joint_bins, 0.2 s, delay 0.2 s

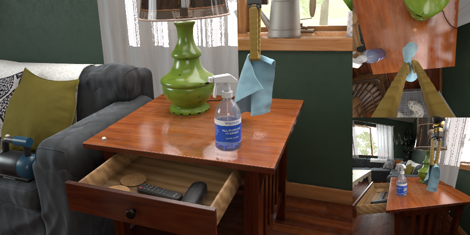R joints -38 39 78 0 62 -53, 800 616 916, 1 0 -100, 100 3 1, 4. Camera -645 274 1188, 85 41 -33, 41 -91 -7

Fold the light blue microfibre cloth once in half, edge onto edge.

128 128 128 128 128 128 0
